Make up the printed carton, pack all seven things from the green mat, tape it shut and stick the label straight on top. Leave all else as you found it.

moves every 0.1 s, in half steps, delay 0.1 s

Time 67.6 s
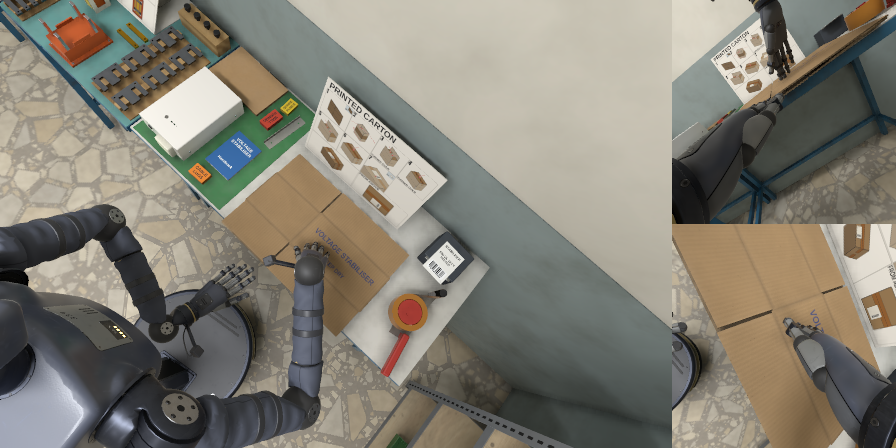C573 R509769286494592462522539590029t555604575i527642600m505654600r482645597l460621587e507731205 L457791274540588525435547440029t555396574i527358599m504346602r483355597l460377585e381738313

L501500504i500497497
Rm516485513 Lm500500499
Li500498497
Rm515485513
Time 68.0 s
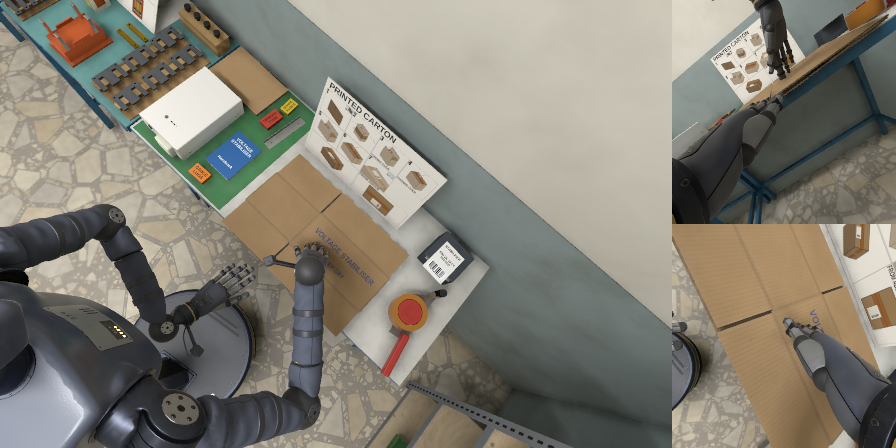C573 R509769286493592462522539590029t555604575i527642599m507654601r482645597l460621587e507731205 L457791274540588525435547440029t555396574i527357597m504347601r483355597l460377585e381738314

Rm514485513
Li500498498
Rm513485513 L512504498505498503500e504508485
L529510494511496509500i500498497e511518460
Rm513485513 L531512494511496509500i500499499e510520458
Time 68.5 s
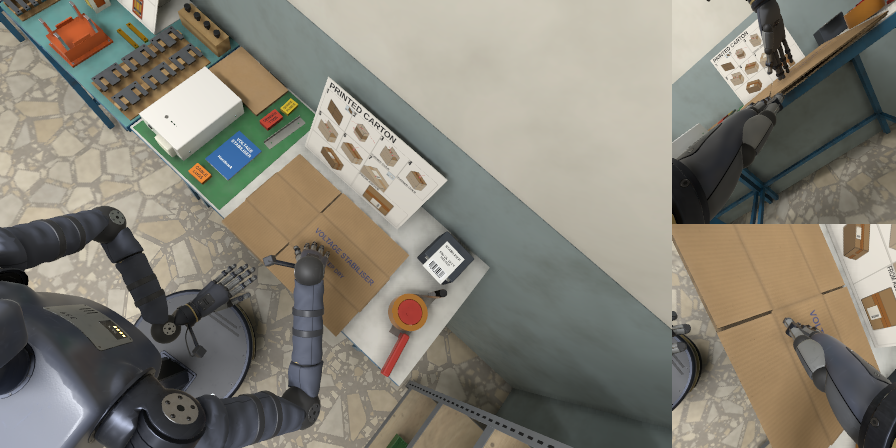C573 R509769286494592462522539590029t555604575i527642599m506654601r482645597l460621587e507731205 L460792273537588529434547441030t555396574i527355596m504347601r483355597l460377585e382740310

L522510499i500501501e502514473
Rm512484514 L515508504i500502502e496510484
L513506504i500501501e494508489
Rm511484514 L512504502e499504490
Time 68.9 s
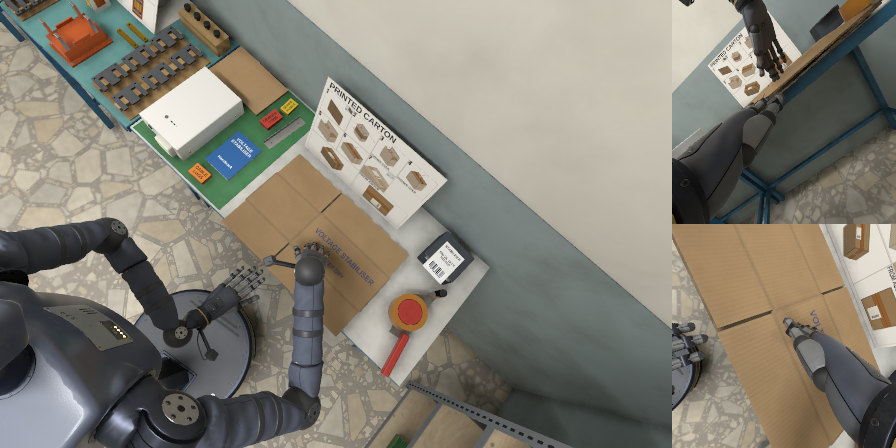C573 R509769286494592462521539590029t555604575i527642599m506654602r482645597l460621587e507731205 L464794273535588532434547442029t555396574i527356597m504347601r483355597l460377585e382743305

L514502502
L518502499i500501501
L520500497
Rm511485514 L518500495
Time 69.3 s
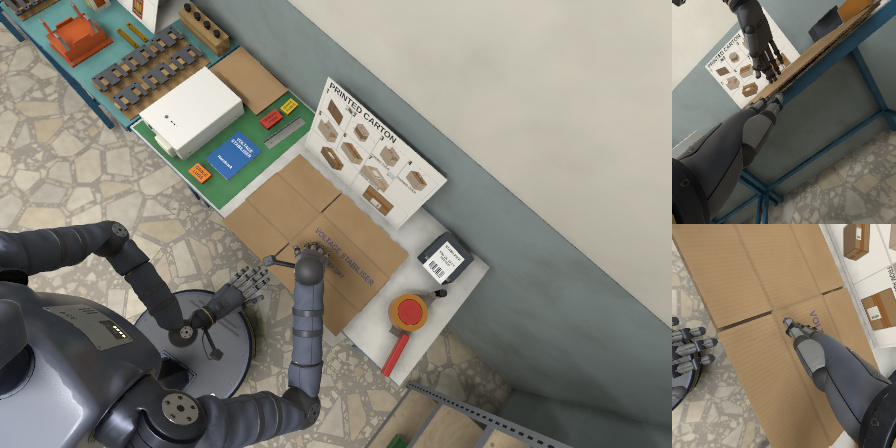C573 R509769286494592462521539590029t555604575i527642599m506653602r482645597l460621587e507731205 L468795273535588532434548442029t555396574i527357597m504347601r483355597l460377585e384743303

L517500494
Rm510485513 L519500491
Rm511486512 L519500491
Rm511486512 L519496491m501499500e503506481
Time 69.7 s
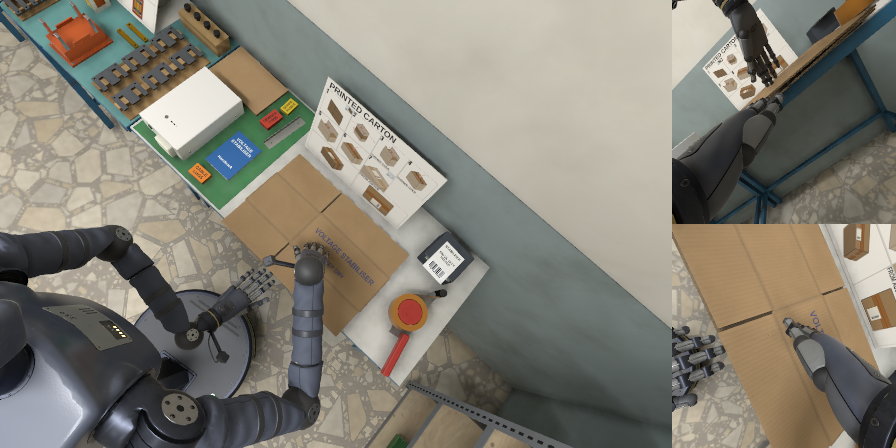C573 R509769286494592462521539590029t555604575i527642599m505653602r482645597l460621587e507731205 L471795271535588532434547442029t555396574i527357597m503347602r483355597l460377585e386743301

Rm511485513 L519494493e499508480
L518494495e501506482
Rm510485513 L518494497m503500500e502506486
L518494501m503501501e502506488
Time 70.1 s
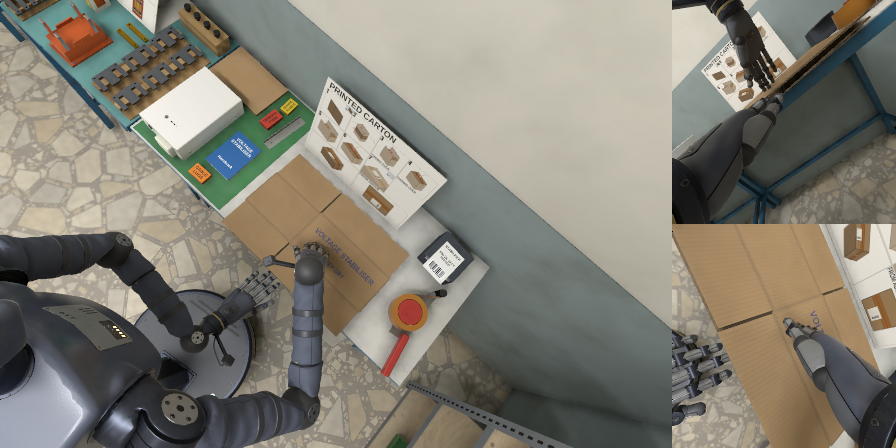C573 R509769286494592462521539590029t555604575i527642599m505653602r482645597l460621587e507731205 L475793270535588532434548441028t555396574i527357597m503348604r483355597l460377585e386744296

L517496506m502498497e501504490
L513498506500500500500m502497496e501502492
Lm501498497
L503500504m501496496
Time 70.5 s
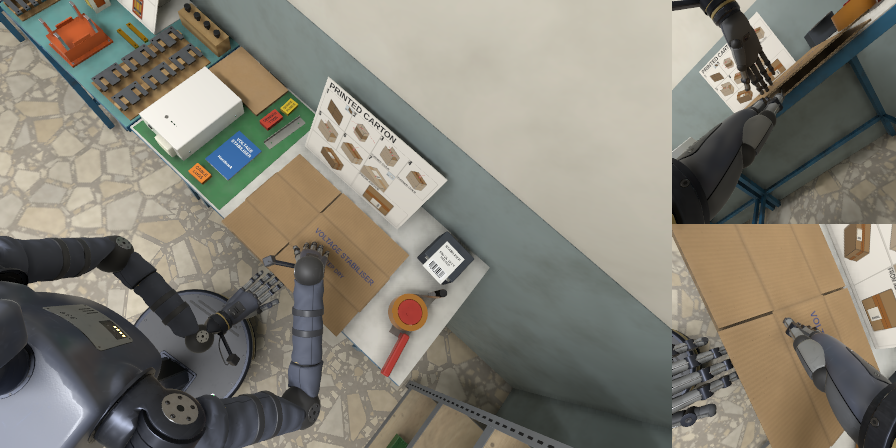C573 R509769286494592462521539590029t555604575i527642599m504653602r482645597l460622587e507731205 L478793270535588532434547441028t555396574i527357597m505349605r483355598l460377585e386745295

Lm501496495
Lm500496495
L503494506502500500500m500497496
L507488507503500495500e495502497
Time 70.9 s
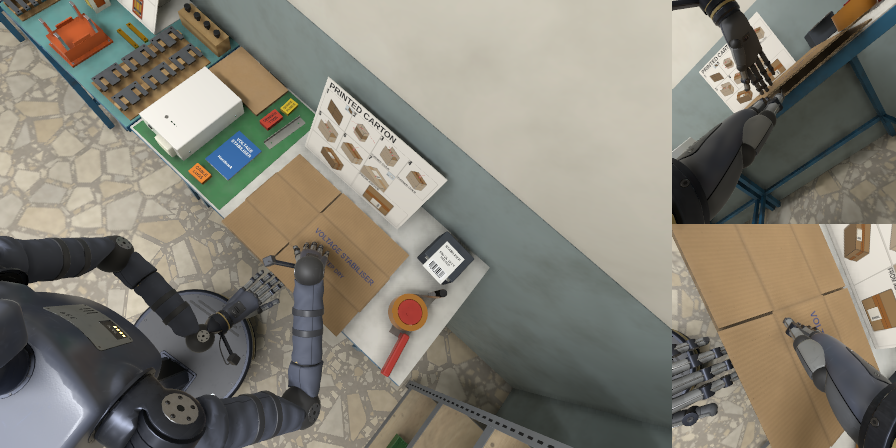C573 R509769286494592462521539590029t555604575i527642599m504653602r482645597l460622587e507731205 L478793271535588532434548441029t555396574i527357597m505348604r483356599l460377585e387745295

L510478511500500500500m499498497e489506495
L508466513491500509500r500498498e484506498
L508466515486500516500e491502505
L511474519482500519500i500499498m499496495
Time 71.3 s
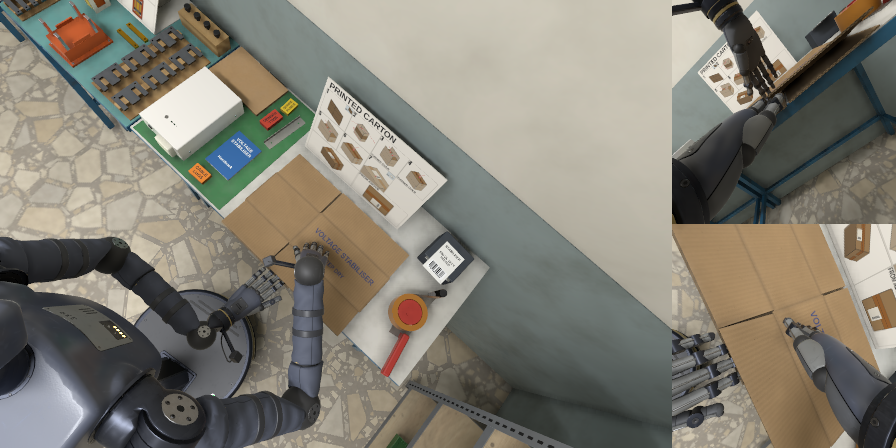C573 R509769286494592462521539590029t555604575i527642599m504654602r482645597l460622587e507731205 L479787272530591528432541439028t555396574i527358598m505349605r483357601l460377585e384746294

Rm511485514 L515482522482500519500i500498498r499496494
L517484522481500521500m500497496r499495494
L515488522481500521500r499497496
L513490520479500523500r499497496e525482521
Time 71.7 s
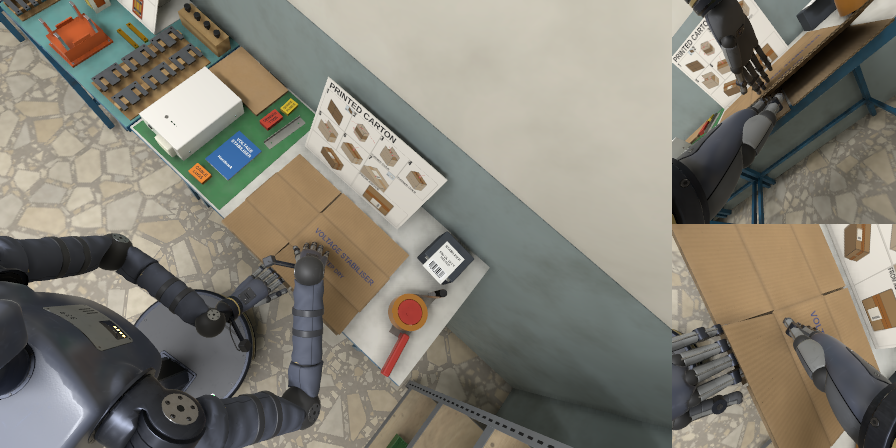C573 R509769286494592462521539590029t555604575i527642599m504654602r482645597l460622587e507731205 L481785276516598515428521434029t555396574i527356596m504348604r482355597l460377585e387744296

R507504495485492508500 L510492517479502523500r499497496e532474530
R536482495485488508500 L508496511481502521500i500501501m500498497r499497496e532472530
R557452486487488506500m508486512 L505500505484500516500m500499498e528476524
R563420471m501488509 L503506504490500512500m500499499r500499498
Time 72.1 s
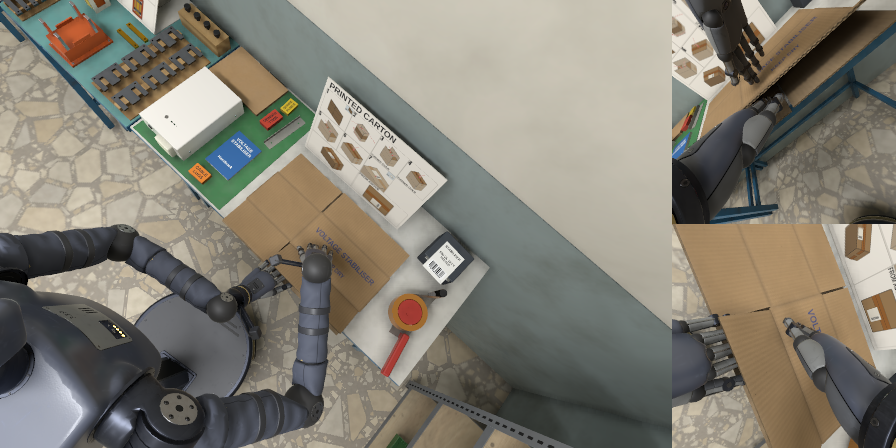C573 R513766285493591458516542589024t555604575i527642599m514644611r482645597l460622587e509730206 L482784277503600503426504433030t555396574i527356597m505345601r481354596l460377585e392740301

R547428473i499502498m499498502 Lr501500499e512490510
R518466487m493510492 Lm500501501
Rm492513489 Lm500501501
Ri500501498m492511490 Lm500502501
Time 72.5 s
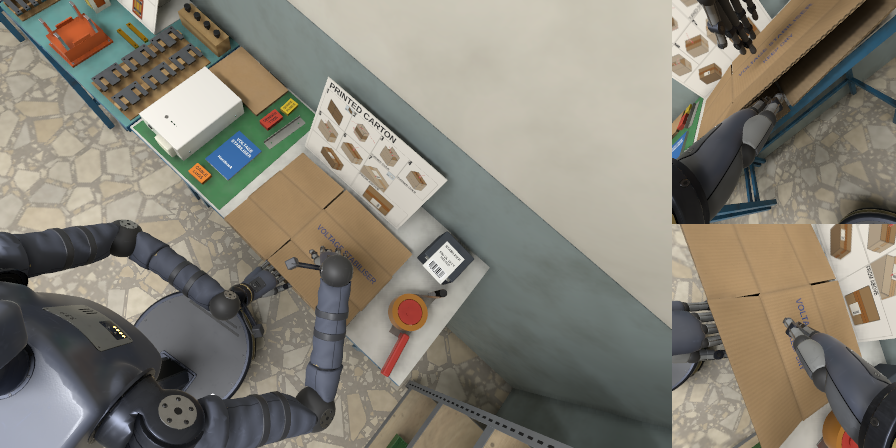C573 R521754281493589456514545588025t555604575i527643598m510644611r482645597l460622587e515723206 L482784277502600501426502433031t555396574i527356597m504343598r482354595l460377585e394738304

Rm496507493 L498508500497500507500m500503503
Lm500503503r500500501
Ri500500499 Lm500504504
R502502502i500500499 Lm500503502
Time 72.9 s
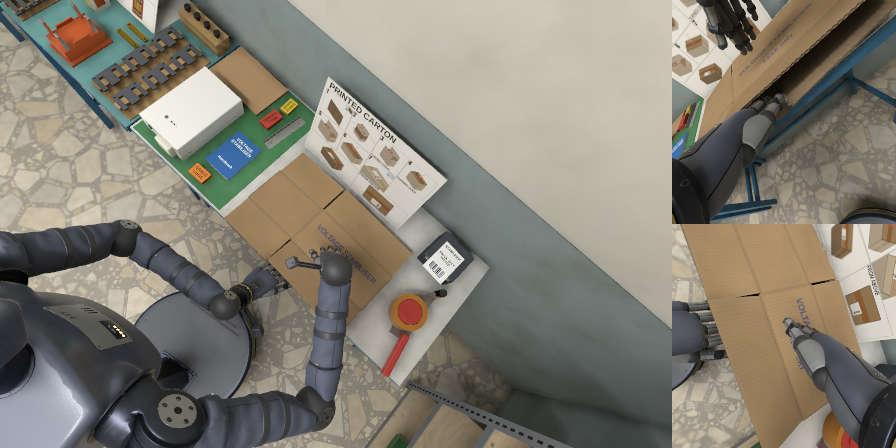C573 R521754281493589455514545588029t555604575i526641600m505653602r482645597l460622587e515723206 L482784277501600501426502433031t555396574i527356597m504344599r482354596l460377585e394738303

Ri500500499 Lm500502501r500501501
Ri500500499 Lm500502500
Ri501504495 Lm500501500r500501501
Lm500501499
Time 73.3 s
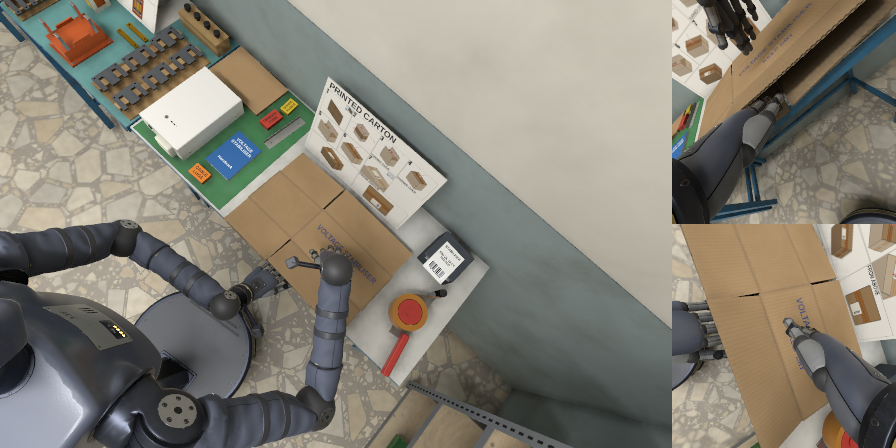C573 R521754281493589455514545588027t555604575i526638603m505654602r482645597l460622587e515723206 L482784277501600501426502433031t555396574i527356596m504343597r482355596l460377585e394738303

R502500500500502502500 Lm500504503
R515490494501518520500 Lm500506505
R531478488500540540500e509486495 Lm500505505
R538472483499552553500e518474487 Lm500504505r500502502
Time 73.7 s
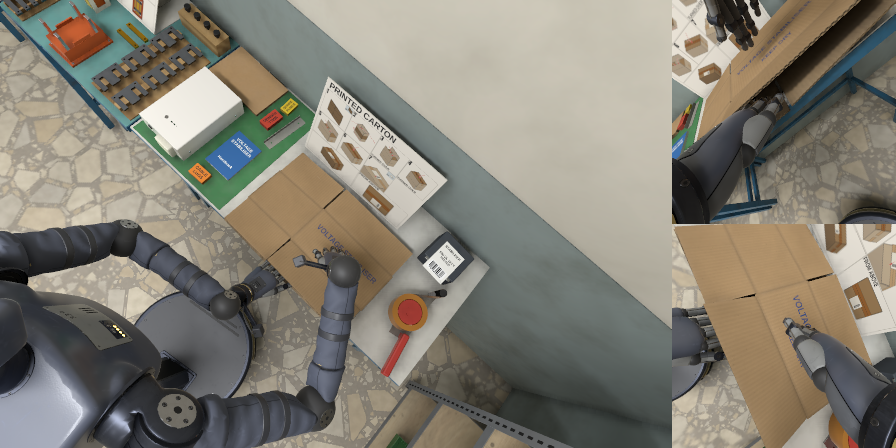C573 R523753280479588457518547587028t555604575i527640601m505654602r482645597l460622587e515723206 L482784277501600501426501433031t555396574i527356596m504344597r482354596l460377585e394738303

R538470481500554555500e523468479 Lm500504506
R537472479500556555500e517476475 Li500501501r500502502
R535472479500556555500e505490481 Lm501505507r501502503
R533474479500554555500
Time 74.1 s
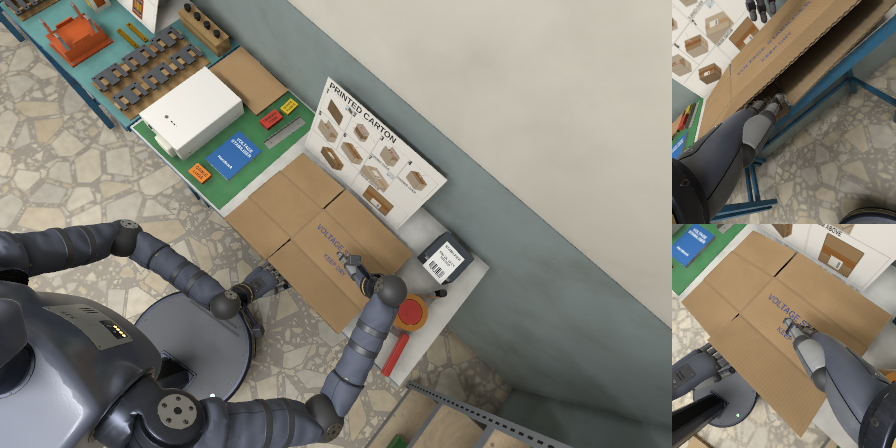C573 R529746276431569476531557576028t555604575i527640601m505654602r482645597l460622587e519717202 L483784277501600501426502433031t555396574i527356597m504344598r482355597l460377585e394738303

R533476477500552555500 Li500501501m500505507
R531476475498554555500 Lm500506507
R529476476498554555500 Lm500507508
R527478476500554555500 Lm500505506r500501502
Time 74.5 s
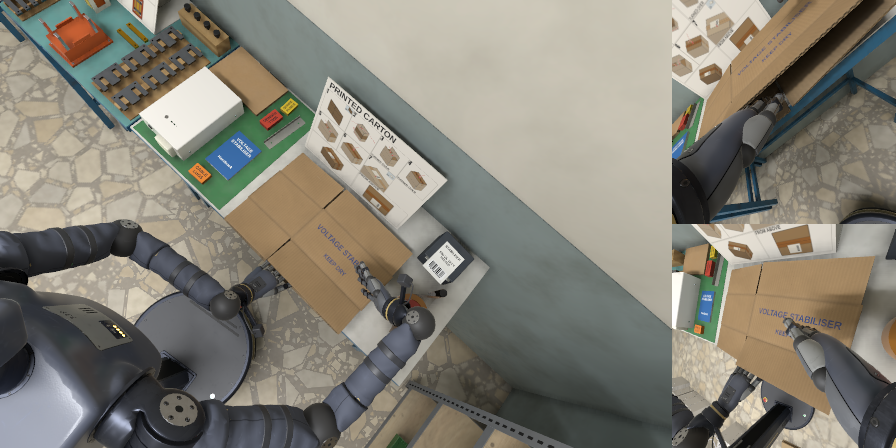C573 R535738272406533511532571562028t555604575i527640601m505654602r482645597l460622587e517718197 L483784278501600501426502433030t555396574i527357597m504345599r483355598l460377585e394738303

R527478478500552555500 Lm500505506
R527480476499550553500 Lr500501500
R528484472499548551500 Lm500506507r500501501
R539500460499538538500 Li499500500r500501500
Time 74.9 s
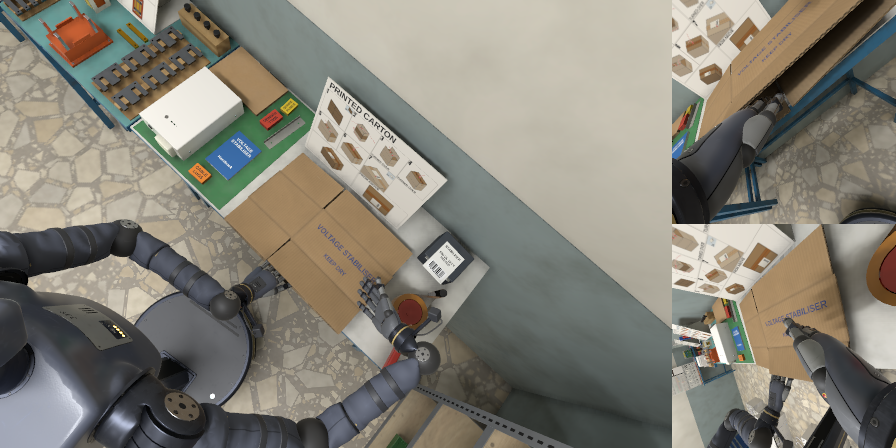C573 R541732268412495548523583551028t555604575i527640601m505654602r482645597l460622587e512722189 L483784277501600501426502433030t555396574i527357597m504344599r483355598l460377585e394738303

R554522450499524524500 Lm500506508r500501501
R557542447500512512500 Lm500507508
R550556453 Lm501509510
R530564471 Li501500500
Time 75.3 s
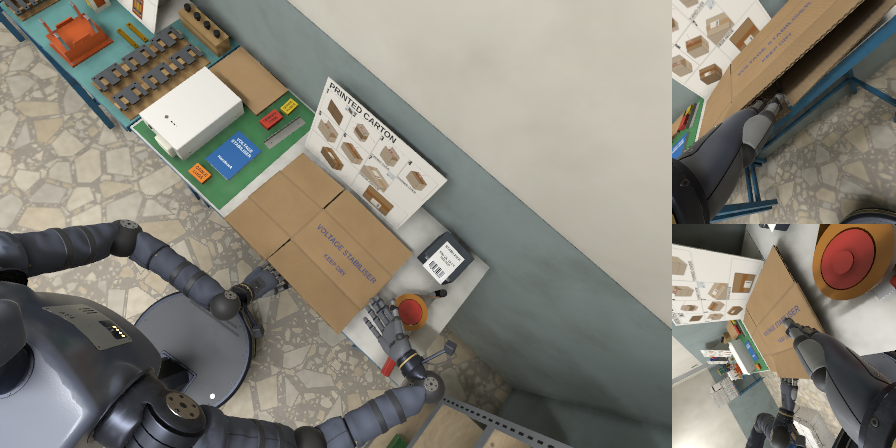C573 R554739256423482561517586547028t555604575i527640601m505654602r482645597l460622587e512722186 L483784277501600501426502433030t555396574i526357597m504345600r482356598l460377585e394738303

R511564492
R495554507 Lm501509510
R488540514
R482522519 Lm501510511
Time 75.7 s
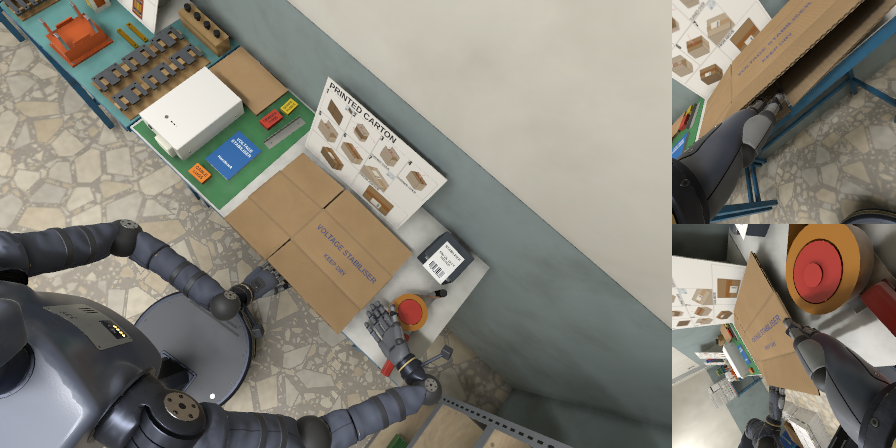C573 R554751256423482561517586548028t555604575i527640601m505654602r482645597l460622587e512723190 L483784277502600502426502433030t555396574i527357597m504345600r482356598l460377585e394738303

R479508523
R481488521 Lr500499500
R482472519i500503496 Lm501509510
R480456519 Lm501510510
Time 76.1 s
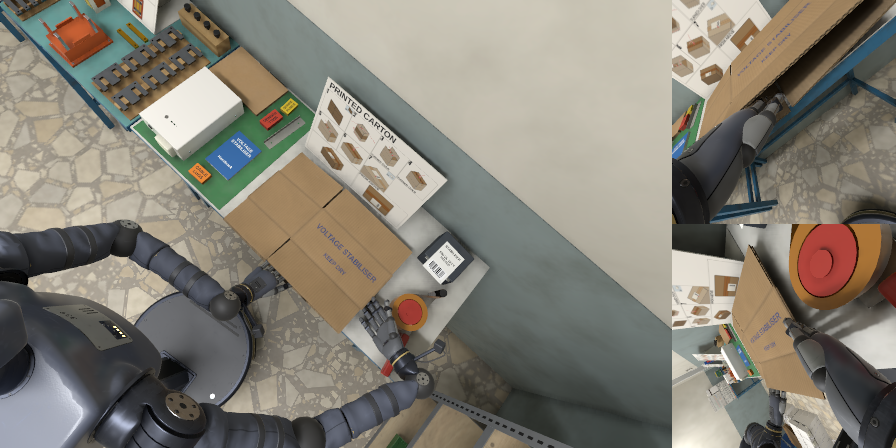C573 R551750260423483562518586547030t555604575i527643597m505654602r482645597l460622587e509726189 L483783277502600502426502433030t555396574i527357597m503345600r482355598l460377585e394738303

R478444519i500500499
R475434524i500496503 Lm503510510r500499499
R470428529i500498501 Lm504511511
R464428533i499496503 Lm505511511r500499498
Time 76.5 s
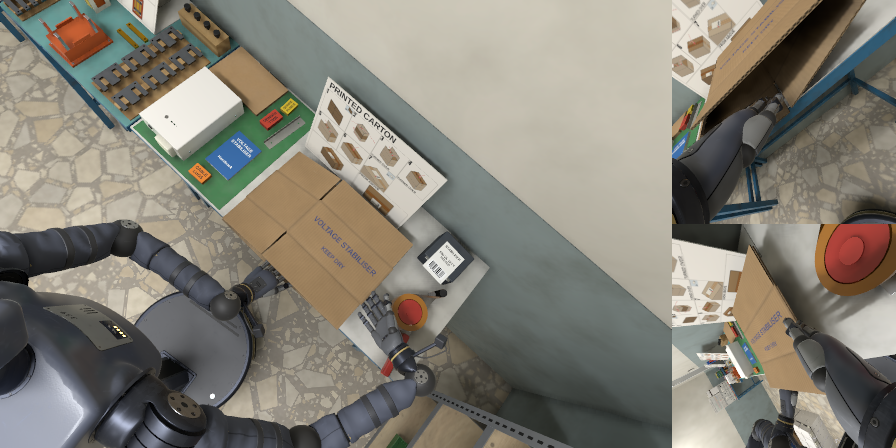C573 R546736264424484563520587546030t555604575i528645596m505654602r482645597l460622587e507726184 L483783278502600502426502432030t555396574i527357597m502346601r482354597l460377585e394738303

R459430538i499498500
R454436545i498496503e500500498 Lm506511511
R448442550i499497500l500501499 Lr500499498
R443450553i498499499m500501498 Lm506512511r500499499
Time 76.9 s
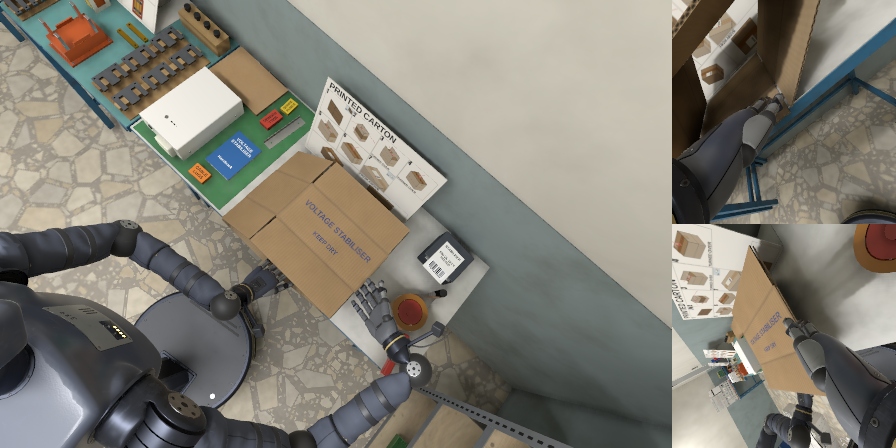C573 R538721272424484563520586546030t555604575i528643595m504654602r482645597l460622586e507725182 L483783278502600502427503432030t555396574i527357597m503346601r483356599l460377585e394738303

R439456557i497499500l500501498 Lm506512512r500498498
R438462561m500499500l500502498
R436472562i496500501m500498502 Lm506512512r499497496
R436480562i495500501l500501499
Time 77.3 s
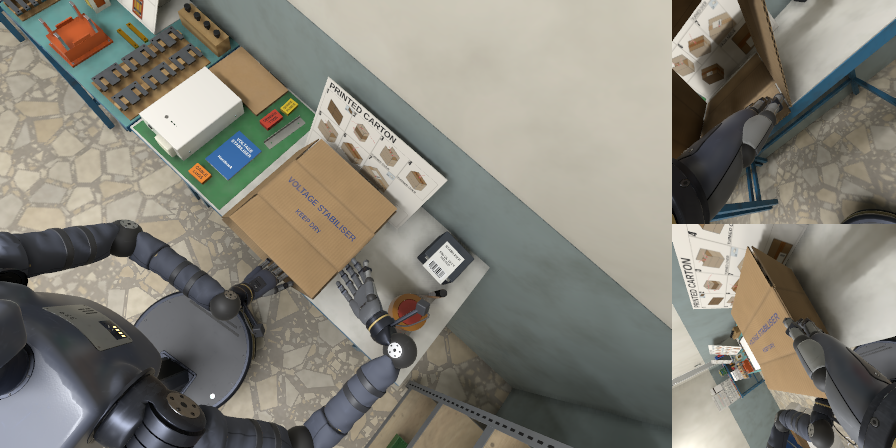C573 R525713284423484562519586547030t555604575i527643595m505655600r482645597l460623585e507727185 L483783278502600502427503432030t555396574i527357597m504346601r482354597l460377585e394738303

R438482561i498499503l500501498 Lm506512512
R438492561i501499503m499498503 L497512494493504507500t499500500r500499498
R440500559i502499503
R459502540i502501500l500501499 Lt500500501
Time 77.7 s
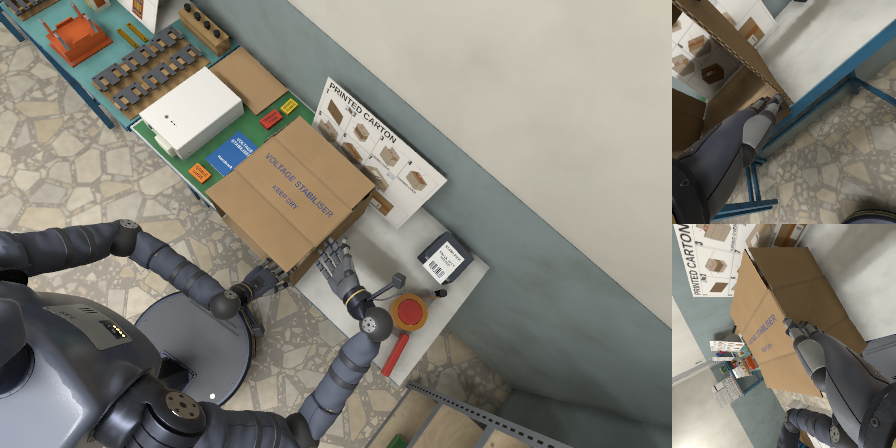C573 R512710298423483561518586547030t555604575i526642598m504655600r482645597l461622587e506730192 L483783278502600502427502432029t552395574i527357597m504346602r482355598l460377585e394738304

Rm499496505l499502498 Lr500498498
Ri500501498 Lr500498498
Rl499501498 Lt504501500r500498497
R500502502m500496504 L497512494t503501500r500499498
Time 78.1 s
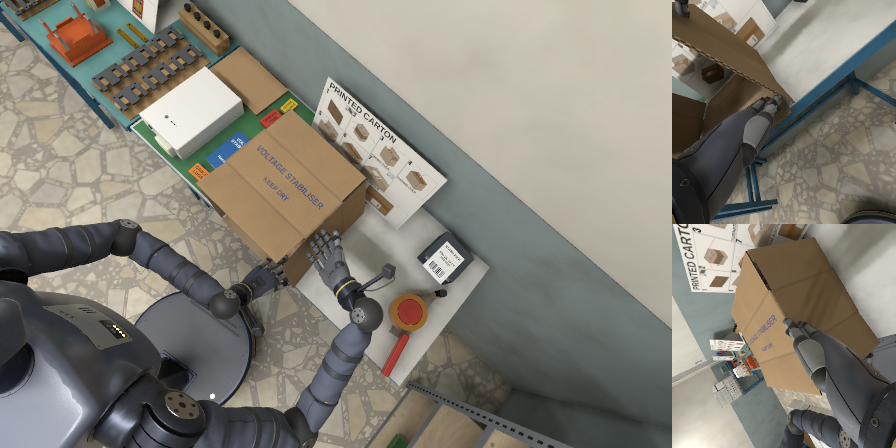C573 R510710299423483561518586547030t555604575i527643597m504654601r482645597l460623585e506730193 L483783278502600502427503432028t551395575i527357597m505346602r482354596l460377585e394738304

R487508522i500501500 L495504491t507502499
R470518543 L490494487t508503499m505512512r500498498
R461524552500498502500l500502498 L483486478m504512511
R459526552m502498502 L473482467t505502499m502510509r500498497
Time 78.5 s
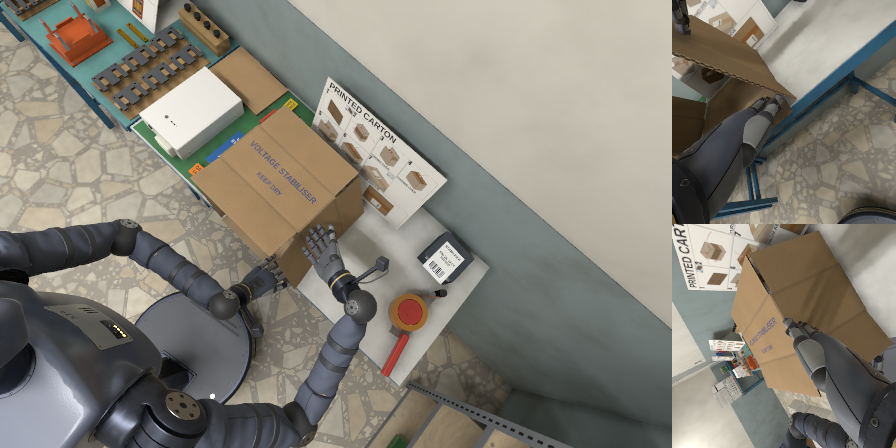C573 R506713305423482561517587547029t555604575i527644597m503651604r482645597l460622587e505732196 L482781277501600501427501432027t554396575i527357597m508350606r482354597l460377585e394738304

R458530546 L461478455m501509508
R459534540m502499501l500502498 L453476450t499499500m500505504r500501501
R473522524i500500499 L443476452t497499500m497495495e485510494
R493504505 L436476459498500500500m495491492
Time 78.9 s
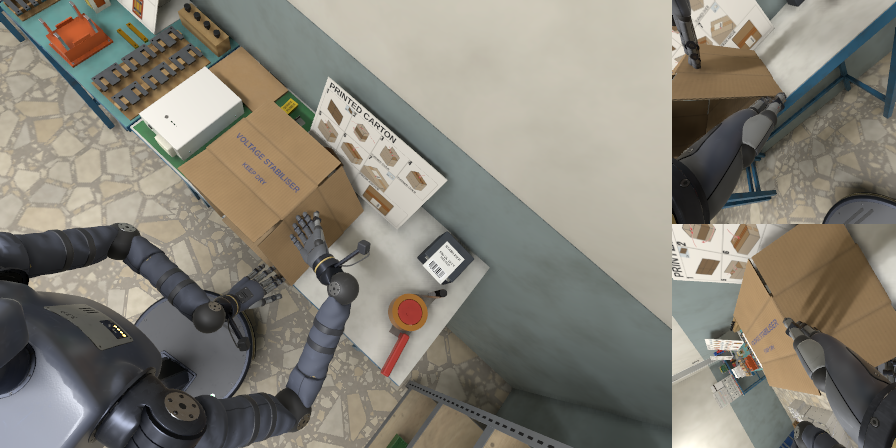C573 R497720315423482561517587547028t555604575i527644597m505650605r482645597l460624584e501736203 L471776266499600499426499433024t557397574i527357597m509359613r482354597l460377585e391741302

R511492490i500500499m500501500 L436476477493496493500m496490491r500501501
R521484479 L441476496488492486500m498493493
R528482472i500500501m500503498 L446474520480488475500
R532482469m499501499 L453472537473486465500
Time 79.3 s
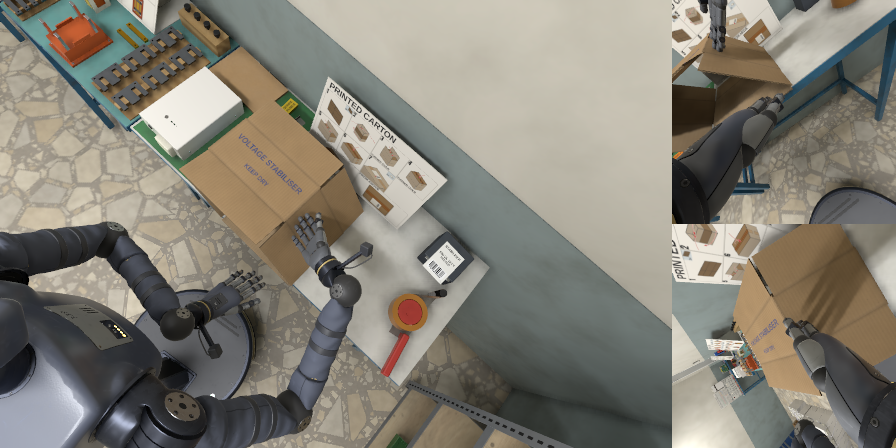C573 R501717311423482561517587547029t555604575i527644596m505652604r482645597l460624584e503734201 L458770265512599490430501429029t555396574i527357597m505348603r482355598l460377585e377744305

R534482469m499498501 L456472545471484464500m500499499e385496547
R534482467m499498502 L458474546470482462500e383488541
R534486467502500498500i500500499m499501498 L460474546470482462500e377482532
R530492471503502493500m500501498 L460474546468482462500e374474522
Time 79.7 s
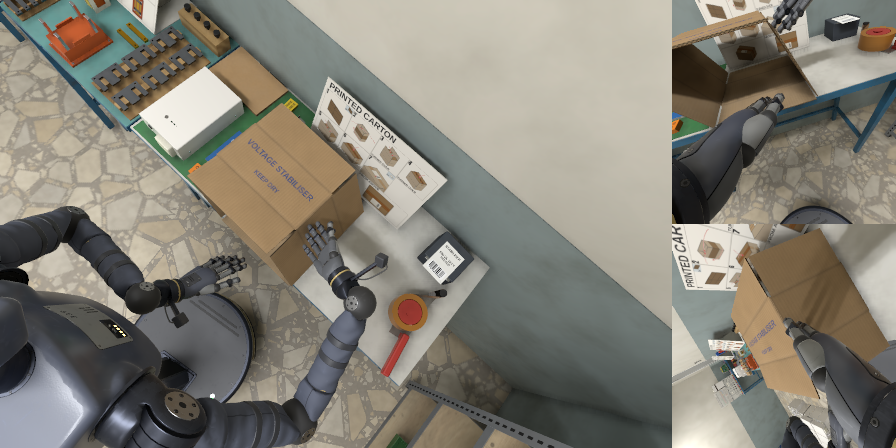C573 R508714305423482561517587547027t555604575i527644597m505648608r482645597l460624584e505732197 L451764273538589475439503421030t555396574i527357597m505347602r482355598l460377585e358743312

R523502477505504489500i500500499m500504495 L458474546468482460500e375464516
R518512481504506485500 L458474548470482460500e380458507
R514522486505508481500 L461474550470482460500e388456496
R510532488509510479500 L463474552470482460500e399454486
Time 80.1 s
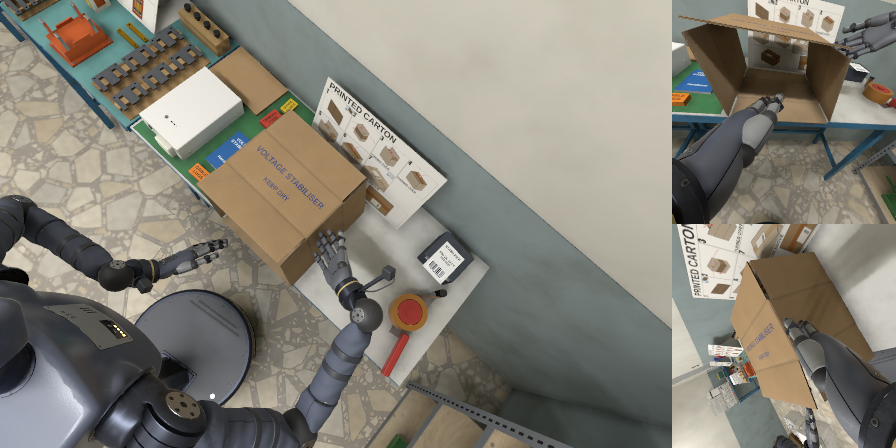C573 R513716300424489564529582549027t555604575i527643596m505649608r482645597l460624584e505731191 L442756285569562463452500412030t555396574i527357597m505347602r482355598l460377585e325733316

R507540491511512474500m500504495 L463474552470482462500e410458476
R501546496510512472500 L465476551470482462500e420466465
R498548500510514470500m500504495 L475478552473484463500e438482448
R498548502510514470500m500504495 L485480555473486467500e454502432
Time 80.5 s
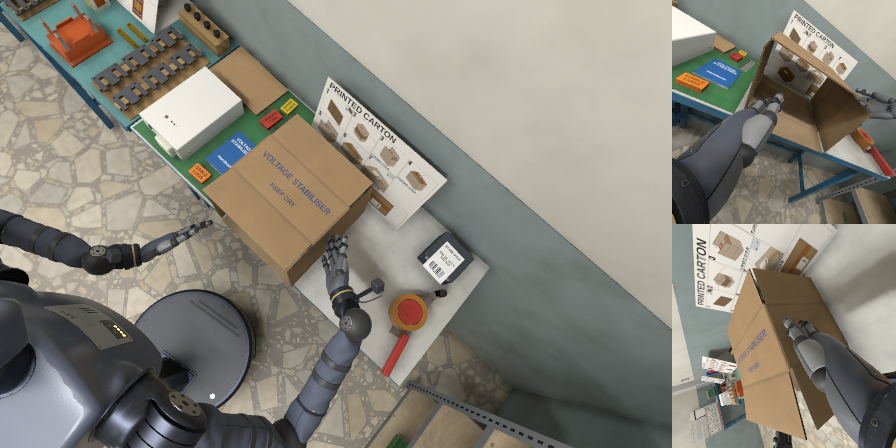C573 R514725299428498569547572551028t555604575i527643596m505649607r482645597l460624584e499734187 L436750295585536462462494408030t555396574i527357597m505347602r482355598l460377585e311726311

R498544502510514472500 L498486559478488473500e478520428
R496540503511514474500 L513490561483488478500e501534437
R495534507511516476500m500504495 L530490567488490484500e527540464
R493532509511516476500e445528500 L544494569490494487500e545540492
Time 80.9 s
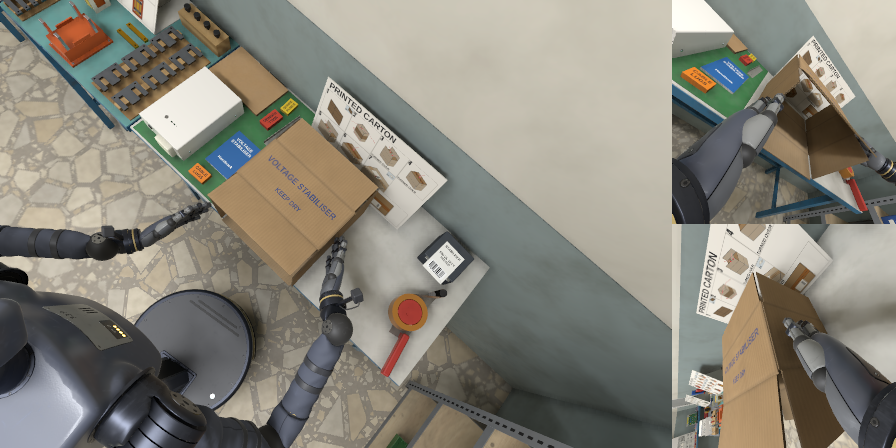C573 R514735300438507578569553550028t555604575i527643596m505651606r482645597l460624584e487740182 L438746310593512466468486406030t555396574i527357597m505347602r482355598l460377585e307731297

R491528511513516478500e444528504 L559498572495496493500e560536522
R494526513513516480500 L569502575e571530543
R492524515511516480500m500503496 L575502572
R492524515511516480500m500503495 L575502572
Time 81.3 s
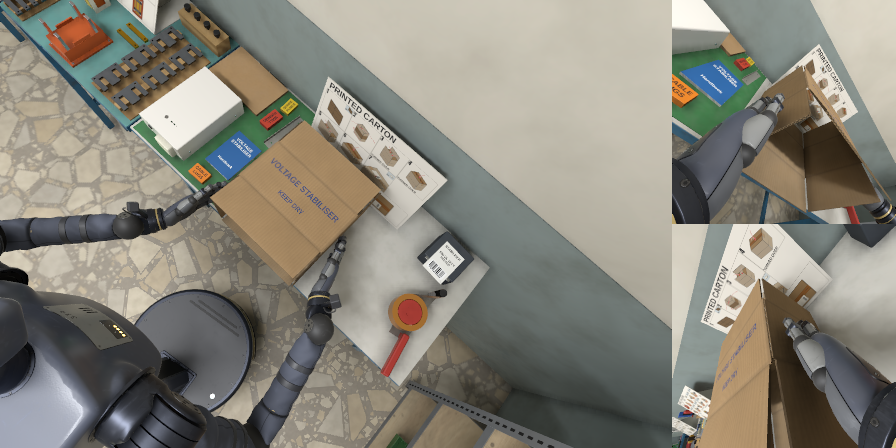C573 R513741303449509586582536545029t555604575i527643596m505652605r482645597l460624584e476746183 L453746326594507467469484406030t555396574i527357597m505347602r482355598l460377585e322738305

R492524513513516480500m500503495 L573504574
R492526513513516480500m500503494 L573504573
R493520511510514482500m499503494 L561502560
R495514509506510487500m499502494 L545502544
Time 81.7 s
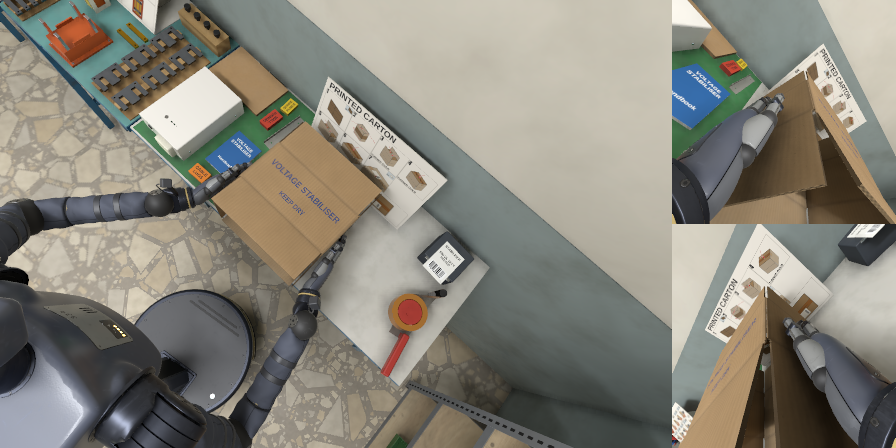C573 R511746306461508592591519537029t555604575i527643596m504653603r482645597l460624584e466749185 L469747341594507467469484406030t555396574i527357597m505347602r482355598l460377585e338737317

R497508505m500501496 L523502523
R498502500502502498500m500500499 L507500507
Rm500499503
R498500500m500498504
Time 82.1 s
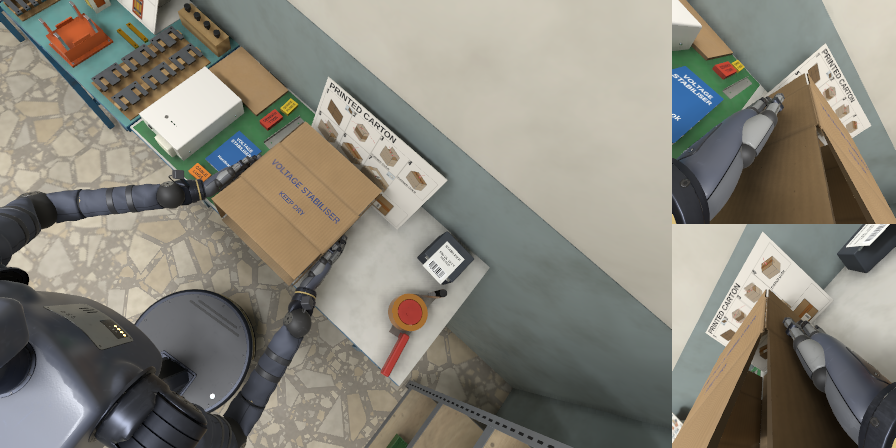C573 R511747306464508593593515535030t555604575i527643596m504654600r482645597l460624584e464749185 L472747344594508468469484406030t555396574i527357597m505347602r482355598l460377585e341737319

Rm500499502
hold
L500500498
R498498500
L500500498
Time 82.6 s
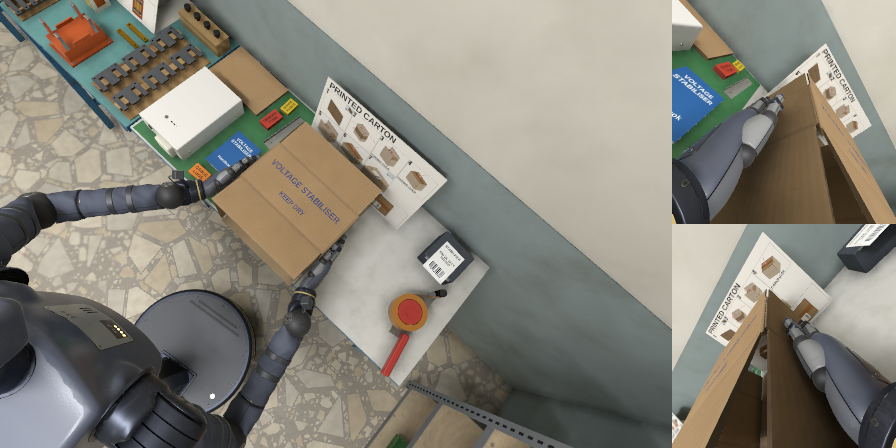C573 R511747306464508593592515535029t555604575i527643596m504653602r482645597l460624584e464749185 L472747344594508468469484406030t555396574i527357597m505347602r482355598l460377585e341737319

hold
Rt501500499
hold
R498498502 L502500498
R497498505 L507500491
R493498507t500500501 L512500486
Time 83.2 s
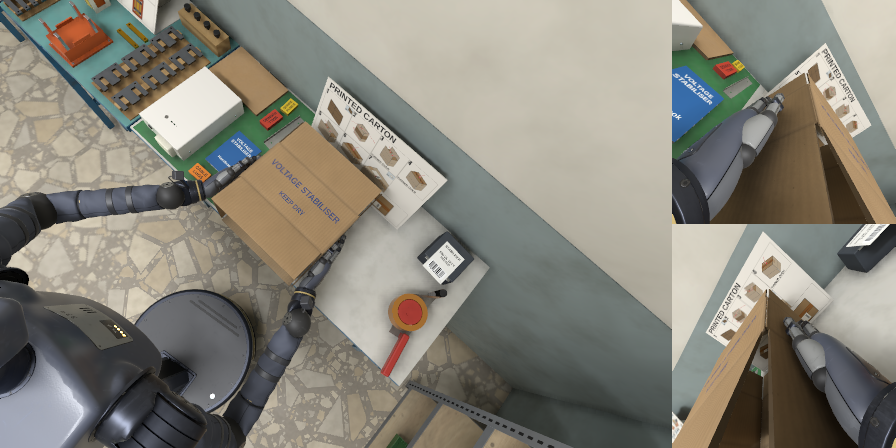C573 R511747307464508593592516535029t556604574i527643596m504653602r482645597l460624584e464750186 L472747343594508468469485406030t555396574i527357597m505347602r482355598l460377585e342737318

R491500507 L516500484e514504498
R491498507i500499501m500501499 L518496481
R494490503500498502500t498500501m500501499 L518488481498500500500
R499480496498498502500t498500501m501501499 L521478475i500501501
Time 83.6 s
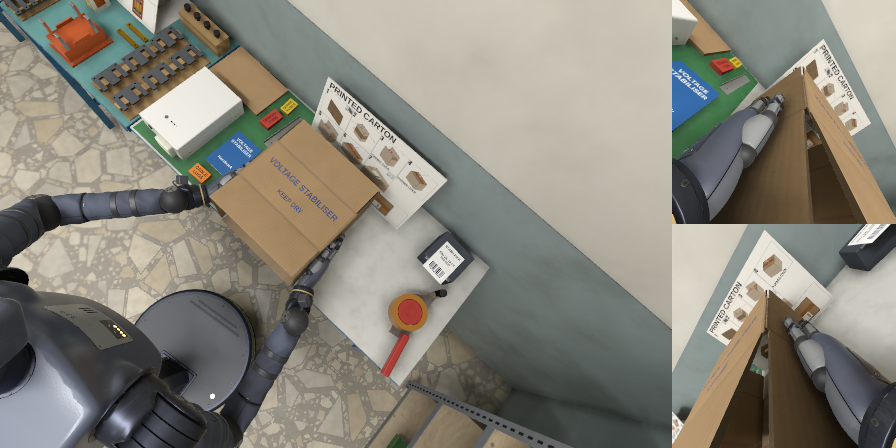C573 R510746308464508593593516534031t556604574i526644595m504655600r482646596l460624584e462750187 L475747341595508469470484406031t555396574i527355595m504345600r482354596l460377585e344738318

R503468490496498503500t500499501i501499502m501499501 L522464471496502503500t503501501
R506454485493496507500r500498502 L524450466493504505500t502501501i500502503m500503503r500502503
R514442484486494514500t501499501 L529440464487504510500t501501501
R520434481478496519500i500497503r500497503l500499501 L537432462480504517500t498500501m501503504r501502503l500500501e544446569
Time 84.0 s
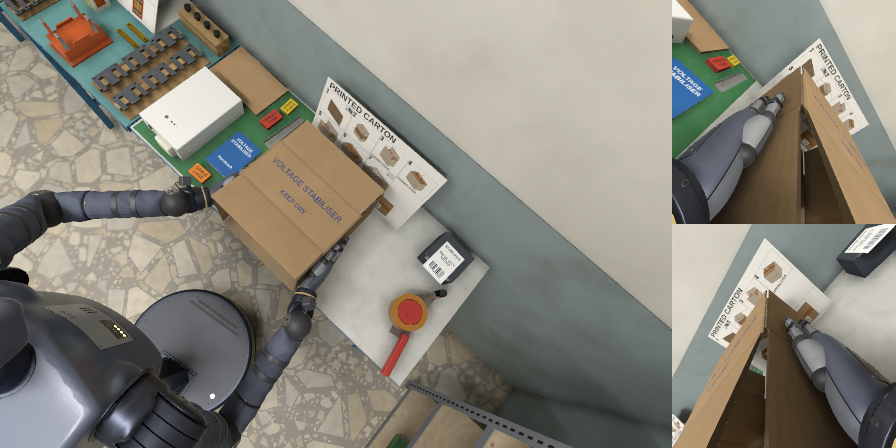C573 R513738304464510593592521534031t554605574i527645595m505656599r483646596l460624584e462751189 L478739337595510470472478406031t557396574i526355595m504345600r482353596l460377584e348734324

R525430478473496526500i500497504m500498502 L543426462473504524500i500503503m501503504r501503503e561432576
R530428482470496531500m500497502r499497504 L545424461470504529500t498500502m501504505r501505505l500501502
R530430484468494531500t501499502i500497504m500496503l499500499 L545428461468506531500i501503503m501504504r501504504
R529438488466494533500i500498503m500496504 L544436466466506531500l501502503
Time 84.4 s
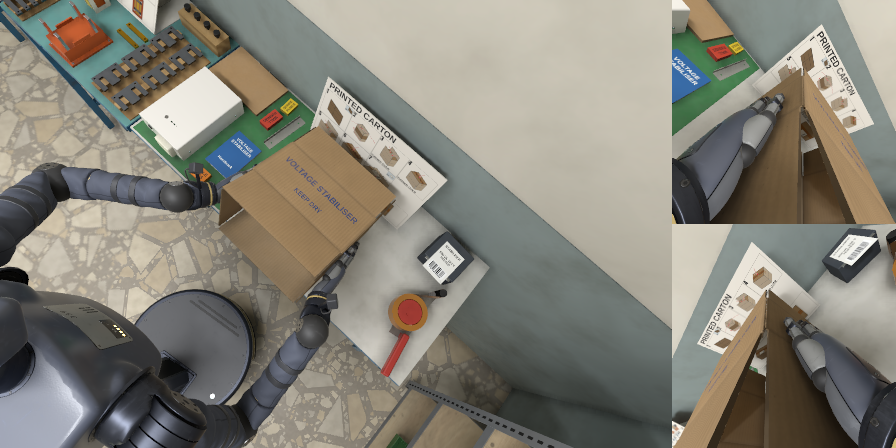C573 R520724298461521590585545526030t555604574i527645596m505655600r483646596l461623586e480747195 L486725331592522468480454413031t555396575i526356596m504345601r482354596l460376584e362720338

R526446496466494533500m500499501l499501498 L541444474466506529500m501504504l501503504
R521454505466494533500t502498501i500498502m500499501l499501498 L538452484464506529500m501504505r502504504l501504504e576436524
R520462511465494535500i500496504m500498502 L537458491464506529500t499500500m501504505l501504504
R518468514465494535500m500498502l500501498e593424543 L535462493464506529500l501503503
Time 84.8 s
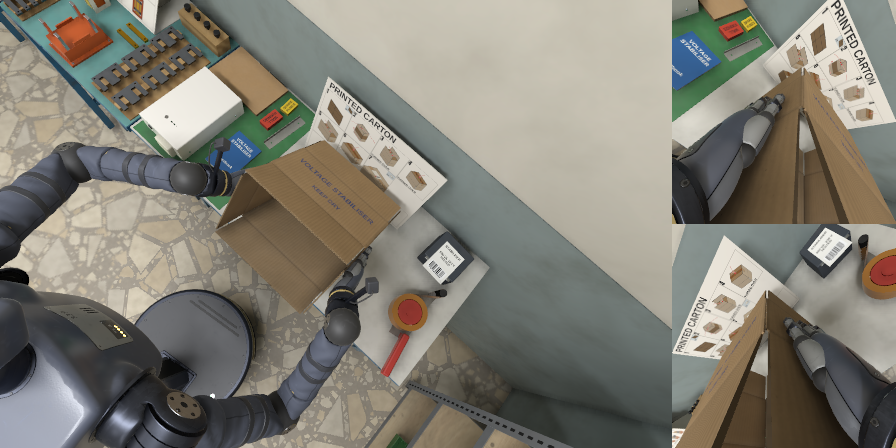C573 R527714296454534582571569512030t555604574i527644596m505654600r482646597l460623586e503735205 L492715329585534461495430428030t555396575i526356596m504346601r482355597l460377586e378707343

R516474516467494535500t501499501l500501497e587414526 L536470495462506530500r502504504l501500500
R517482518467496537500i499498502m499499502l499502496e574414522 L536476497461504528500i501502503m501504504r501503504
R513492520469496537500t501499501i499496504m499499503l499502495e558420526 L532488499463504527500
R509506523471496534500i500497502m499498504l499503494e543432530 L531502504463504525500t499500501
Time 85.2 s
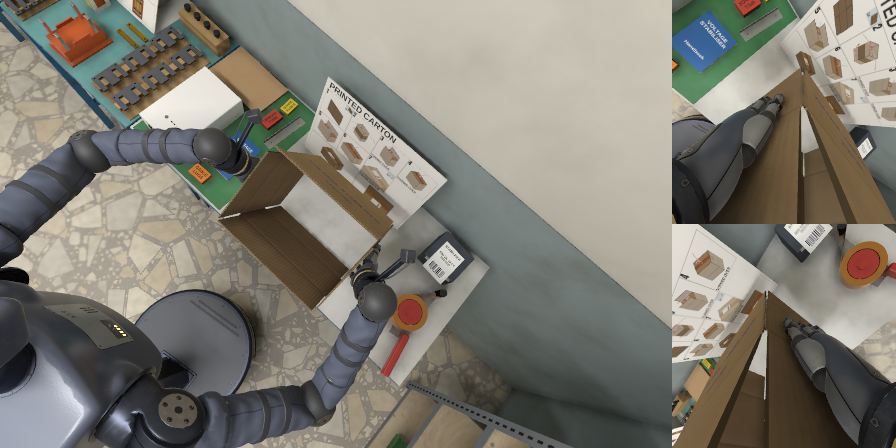C573 R533709298444542572552585490030t555604575i527644597m504654600r482646597l460623585e520716210 L498710330576542450514415449030t555396574i527356597m505346601r483355597l461377585e392697342

R508518527470496532500t501500501i500496503m500495506l499503494e531442534 L529516506465504525500i500501501
R508528527472496532500i500497502m500496505l500502498e523450537 L527526506467504523500i500502502m500505505l499501501
R508536525476498532500i500496503m500495505e514464538 L525532505469502521500t500500501
R503538522482498527500t503499500i500498501m500496504e505478538 L522534501472502516500r500504505
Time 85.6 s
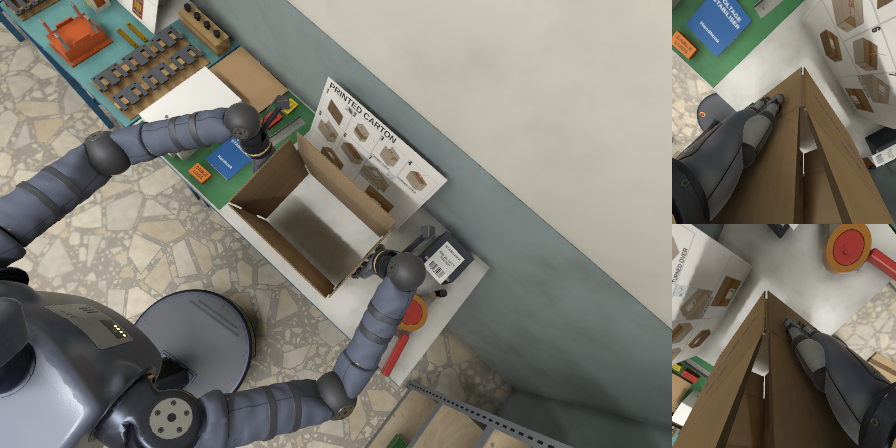C573 R536713301436545562535589471030t555604575i527644597m504654602r482645597l460625583e525706215 L501714334567545441531411468030t554396575i527356596m505346601r483355597l461377585e401692339

R498530516489498520500i500498501m500497503l500499501e502486528 L518530495479502511500i500503503m500505506
R494522513494498513500i500500498m500495505e500492516 L513522492486500504500t499500500
R491518511497500508500i500500498r499497502l500498502e501496510 L511516490492500501500t501500500e513490490
R491512511501500508500i500500498e501498506 L509510491494500499500r500505505
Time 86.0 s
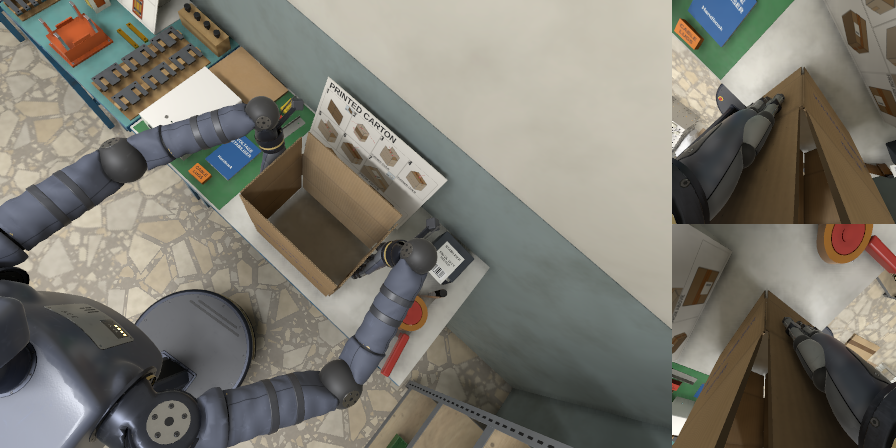C573 R538721303430544556523588459031t557604574i527644596m504654601r482645597l460624584e526702221 L503722335561544434543412480029t554396574i527356597m505346602r483355598l460377585e410688333

R491506509i500501496r500497503
Rr500497503 Lr500504504
Ri500502494m500494507r500498503 Lr500504503
Ri500500501r500496504 L509496489
